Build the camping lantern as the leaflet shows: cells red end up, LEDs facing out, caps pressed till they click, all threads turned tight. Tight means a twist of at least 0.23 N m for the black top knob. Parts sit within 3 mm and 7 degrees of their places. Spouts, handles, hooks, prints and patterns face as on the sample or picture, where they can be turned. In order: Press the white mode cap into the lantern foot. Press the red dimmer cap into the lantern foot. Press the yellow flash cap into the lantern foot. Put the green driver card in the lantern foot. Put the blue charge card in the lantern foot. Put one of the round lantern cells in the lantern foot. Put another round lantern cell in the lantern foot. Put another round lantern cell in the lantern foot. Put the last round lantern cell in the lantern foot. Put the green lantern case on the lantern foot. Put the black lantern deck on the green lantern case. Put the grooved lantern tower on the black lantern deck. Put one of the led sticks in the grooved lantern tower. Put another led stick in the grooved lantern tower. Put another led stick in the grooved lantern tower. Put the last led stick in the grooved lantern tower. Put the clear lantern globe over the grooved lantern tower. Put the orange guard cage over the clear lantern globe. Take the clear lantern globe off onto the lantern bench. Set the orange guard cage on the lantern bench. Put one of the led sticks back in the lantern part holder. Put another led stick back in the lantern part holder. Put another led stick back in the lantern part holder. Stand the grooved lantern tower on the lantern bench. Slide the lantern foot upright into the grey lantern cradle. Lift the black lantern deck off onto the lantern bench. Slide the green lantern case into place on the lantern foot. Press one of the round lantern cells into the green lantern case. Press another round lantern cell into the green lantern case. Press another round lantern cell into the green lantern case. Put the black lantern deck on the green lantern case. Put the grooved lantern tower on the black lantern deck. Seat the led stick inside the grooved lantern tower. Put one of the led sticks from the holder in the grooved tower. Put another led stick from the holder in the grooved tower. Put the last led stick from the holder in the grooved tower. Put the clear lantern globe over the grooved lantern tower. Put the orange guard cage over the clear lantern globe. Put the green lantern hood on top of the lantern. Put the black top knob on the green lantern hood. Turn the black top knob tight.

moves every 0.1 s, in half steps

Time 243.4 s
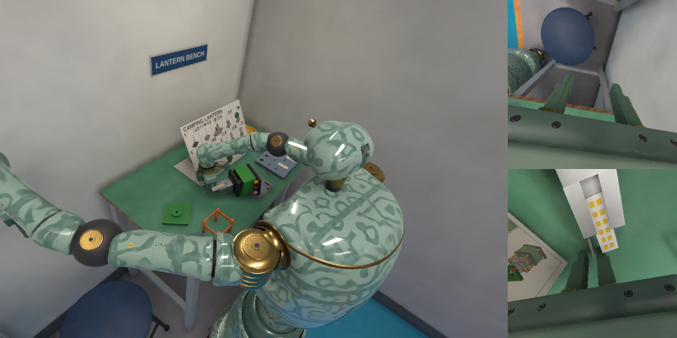C542 R490725446508600500542496409014e550638437 L381670345500600500418500557054e447628318

R500512498502510498500
R500506498
hold
hold
R500500500500500500486
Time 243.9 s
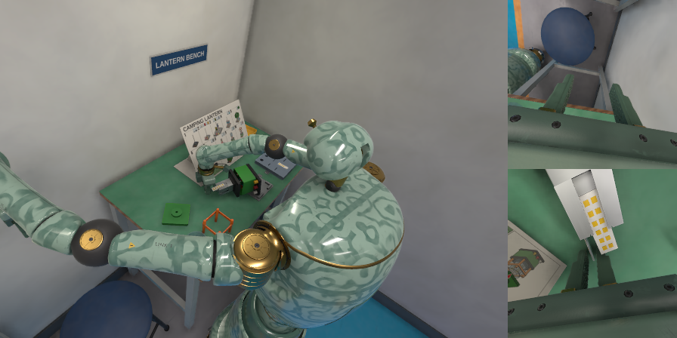C542 R490727446509600501539497408013e549639434 L381670345500600500418500557054e447628318

hold
hold
hold
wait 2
R495498495
R489498492
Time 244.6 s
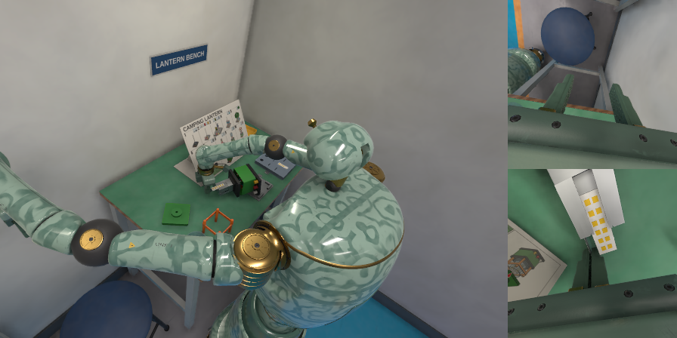C542 R489727446509600501539497408002e548640433 L381670345500600500418500557054e447628318

R484494490
R486490490500498500500
R491484491500490500500
R495482495500478500500
R498474500500462500500e506486515
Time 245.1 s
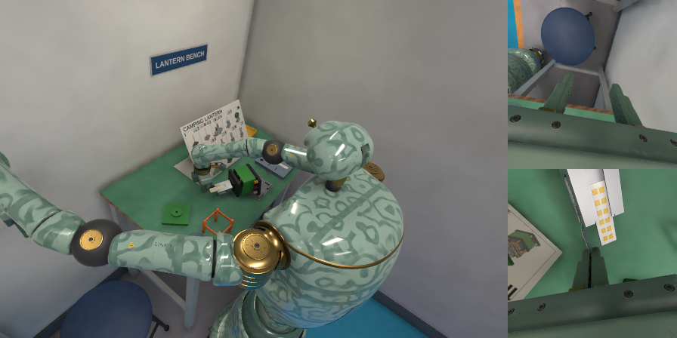C542 R486724444509600502547497412002e547642430 L381670345500600500418500557054e447628318

R500470500500452500500e512484526
R500468502500460500500e510486525
R500470502500474500500e509484521
R500468502498486502500e510482523
R503468506498490502500e512484524
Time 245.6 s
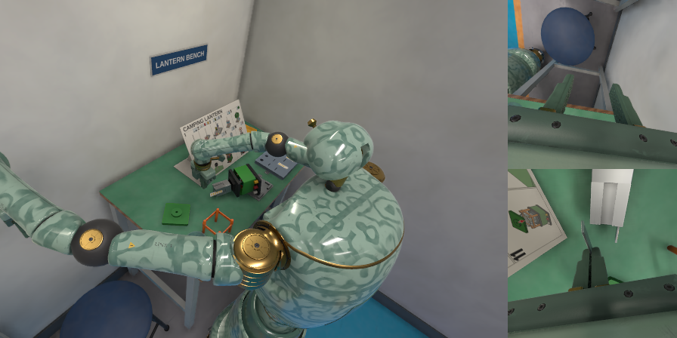C542 R486716444508600504571497430002e550637436 L381670345500600500418500557054e447628318

R510474525498480502500
R516486540497464505500
R521490555495448507500
R526492565493438509500
R532492566491434509500
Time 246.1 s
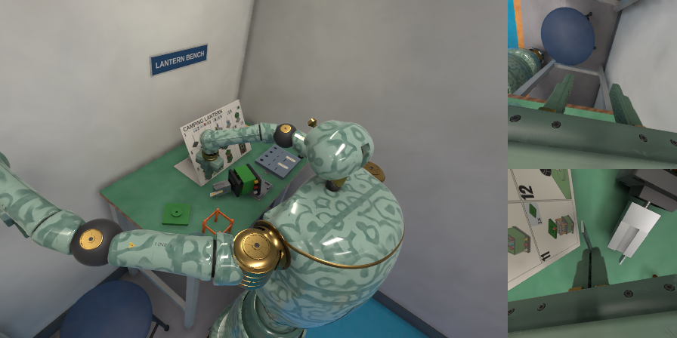C542 R490712456502600503592500462002e558635449 L381670345500600500418500557054e447628318

R534494566489434508500
R536496563489432506500
R539498559489432506500
R543496556488432504500
R545496554490432502500
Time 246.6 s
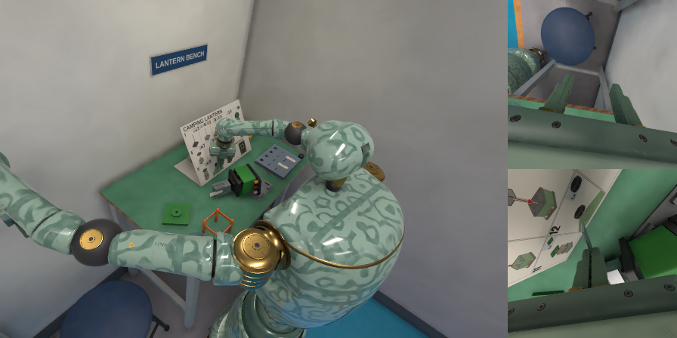C542 R501711473498600492597504524002e571639459 L381670345500600500418500557054e447628318

R546496552490430500500
R548498549488432500500
R552500547490432498500e502506502
R555500544489432496500
R557498544491430493500
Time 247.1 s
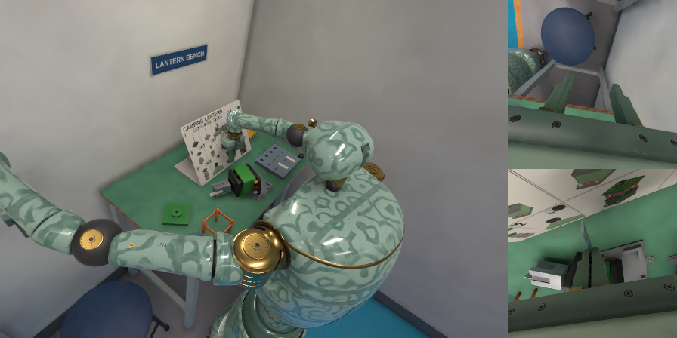C542 R515710487507598483563508577002e573642461 L381670345500600500418500557054e447628318

R559500541491430493500
R563500541493432493500
R567500538493432491500
R568502536494432489500
R568502534496432488500
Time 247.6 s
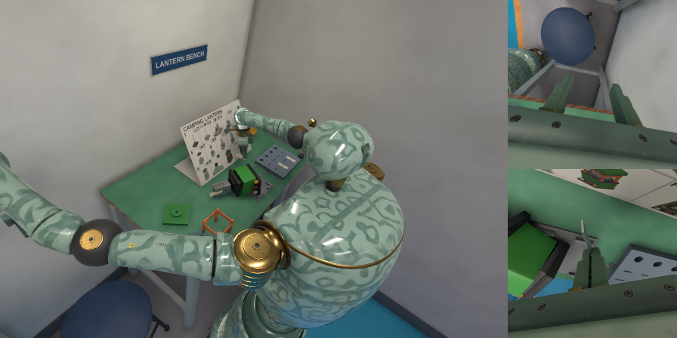C542 R533711497526596486505513599002e575644462 L381670345500600500418500557054e447628318

R572502531498432488500e556494534
R574504531498432488500e566492534
R575506529500432488500e572494533
R575508525500432488500
R574508523502434488500
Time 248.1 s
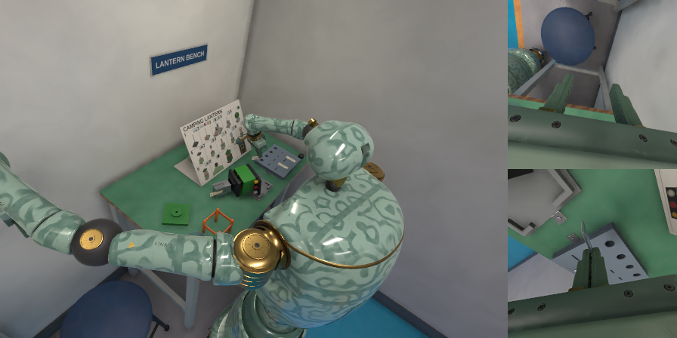C542 R552712505539592508445516582002e594643471 L381670345500600500418500557054e447628318

R576510521504434487500
R574514519504436489500
R567518516505444491500
R550522510503458493500
R531524505502474498500
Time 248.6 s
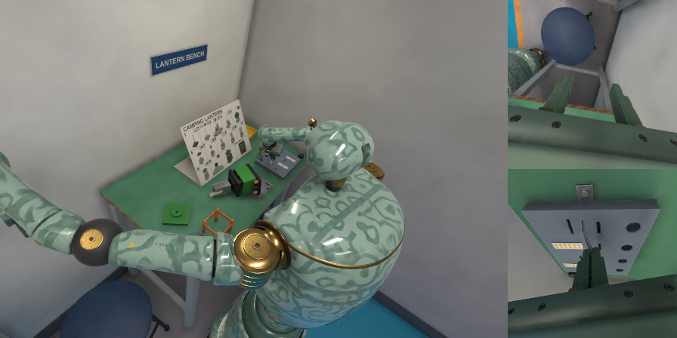C542 R570717510537587533412521543002e616645474 L381670345500600500418500557054e447628318

R514522500502488498500
R504514499
R500506500500500500500
hold
hold
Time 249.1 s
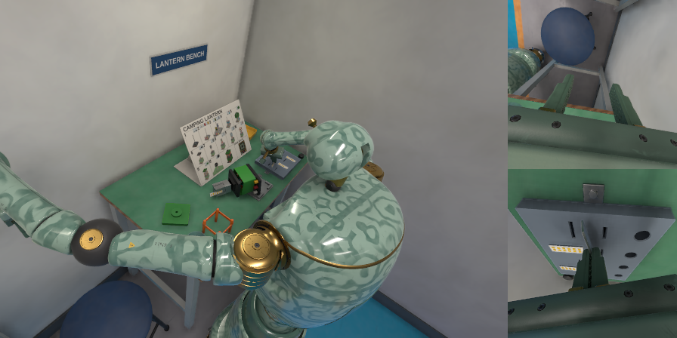C542 R572720511535587535410521538002e618646474 L381670345500600500418500557054e447628318

hold
R502502498
R502506498
R502508498500500502500
R502508498500500502523
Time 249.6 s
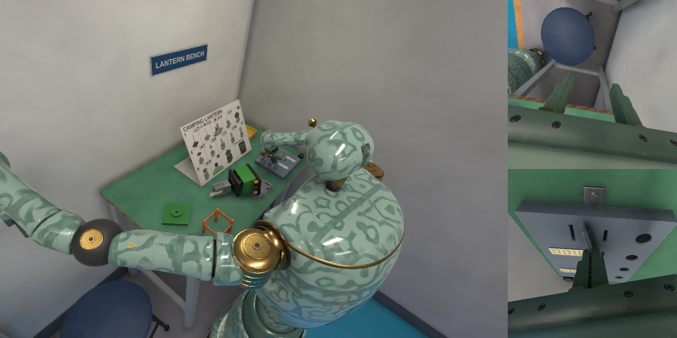C542 R572722510535587535410521538002e618647474 L381670345500600500418500557054e447628318

hold
R502500500
hold
hold
hold
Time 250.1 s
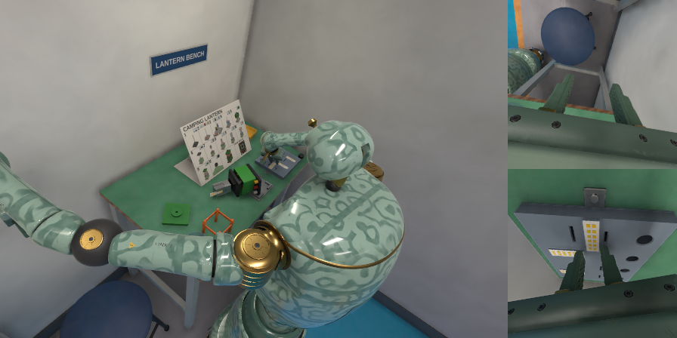C542 R573722510535587535410521538025e618647474 L381670345500600500418500557054e447628318

hold
hold
L511500508500500500506
L523502519
L542506534
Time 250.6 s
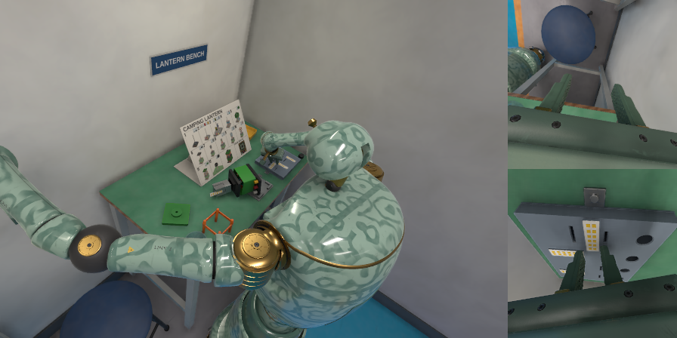C542 R573722510535587535410521538025e618647474 L383670347500600499418500557060e447629315

L561508551502502498500
L574510561503502495500
L581512568505502493500
L584512570505504493500
L584512570507504493500
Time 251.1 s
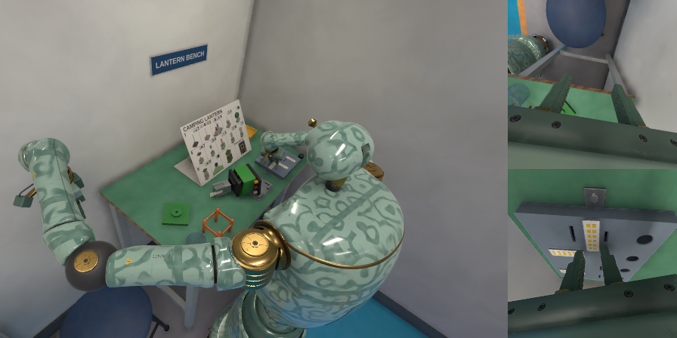C542 R573722510535587535410521538025e618647474 L405674365503600502419501559060e448633308

L582512570507506491500
L584514570508506489500
L584514572508506489500
L584512572508506489500
L582512570508508489500
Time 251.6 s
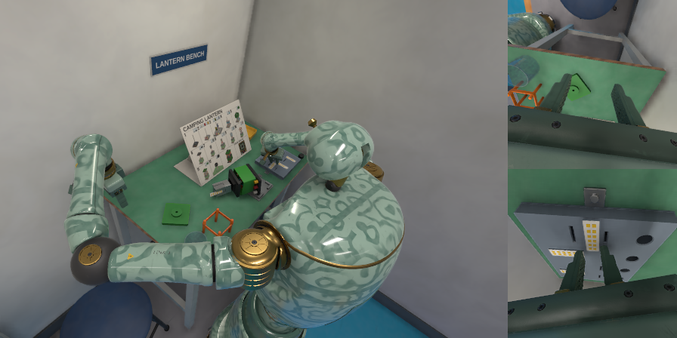C542 R573722510535587535410521538025e618647474 L425677382511599508423503563060e448636312

L584514570510508488500
L584514570510508488500
L582516570510508486500
L582516570510508486500
L582516570510508486500
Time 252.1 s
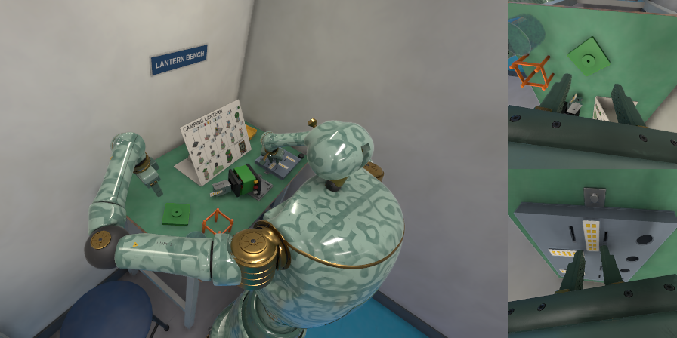C542 R573722510535587535410521538025e618647474 L450682403524596516429506570060e448641322

L581516568510510484500
L581518568510510484500
L581520568510510484500
L583520568509510482500
L583522566509510482500
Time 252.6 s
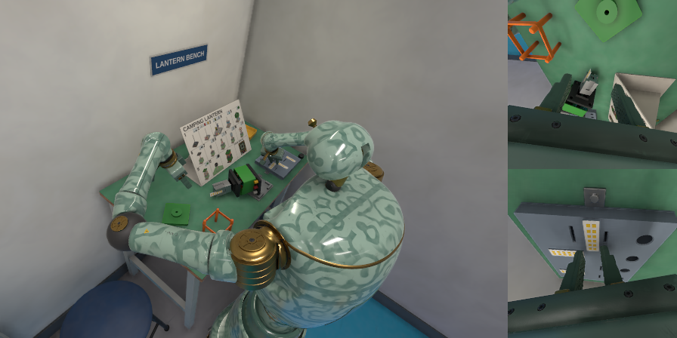C542 R573722510535587535410521538025e618647474 L470687420539590520437510577060e452648337

L581524566511510482500
L579528565509510482500
L579532565509510482500
L577536563509510482500
L574542561509510480500
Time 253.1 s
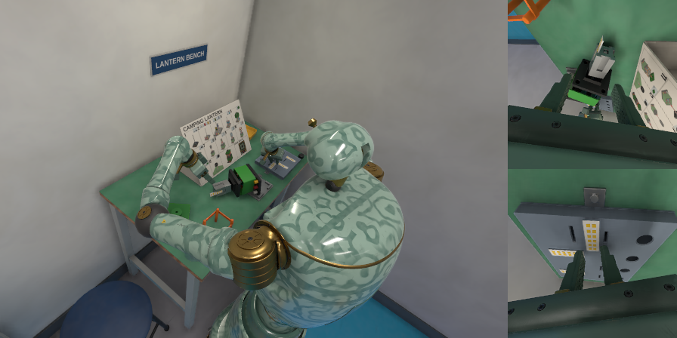C542 R573722510535587535410521538025e618647474 L494697439557579522448515584060e461658353

L567552554507508483500
L555560544506506487500
L533558527505504491500
L514548512
L502532502
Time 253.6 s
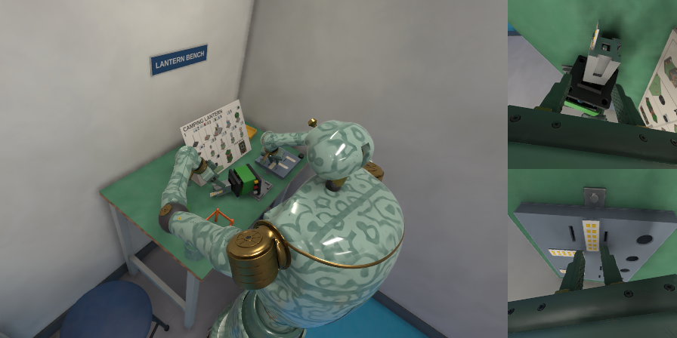C542 R573722510535587535410521538025e618647474 L505711448566572521454516587060e473667364

L500516500
L498506498
hold
hold
hold
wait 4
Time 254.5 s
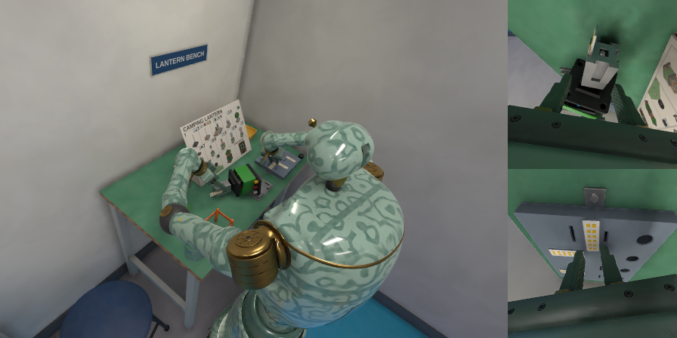C542 R573722510535587535410521538025e618647474 L504713448565573522453516587060e474668363

L502512500
L504524499e507504503
L508532501500500498500e511506506
L509534503e515510508
L509532503
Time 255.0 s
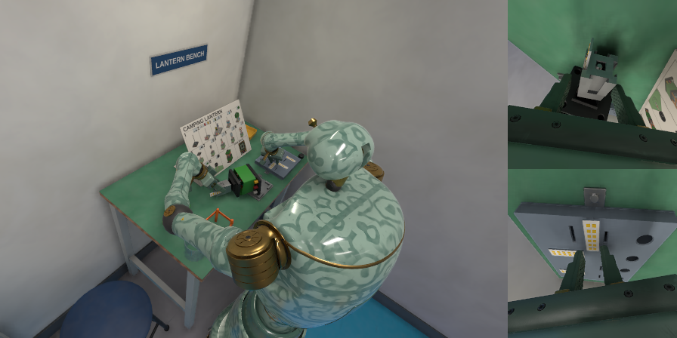C542 R573722510535587535410521538025e618647474 L505718448566572521453517587060e476670365

L506526501502500500500
L504516499
hold
hold
L500498500500500500479
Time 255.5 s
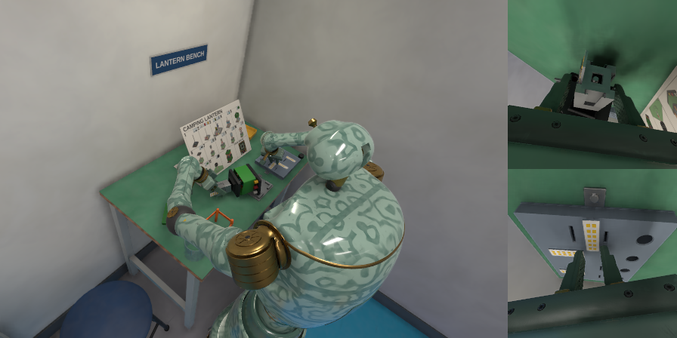C542 R573722510535587535410521538025e618647474 L507723448566572522454516587060e478672365

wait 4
L500498500500500500496
hold
hold
hold
L495498495
L486498490500498502500
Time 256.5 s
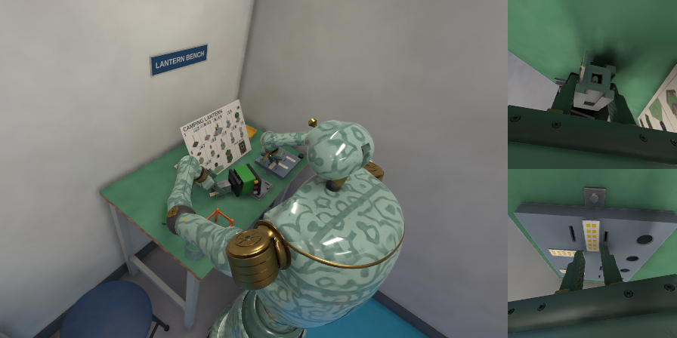C542 R573722510535587535410521538025e618647474 L506723448566572522454516587042e478671365

L479498485
L477498483
L473500482
L471504482498500500500
L469504483
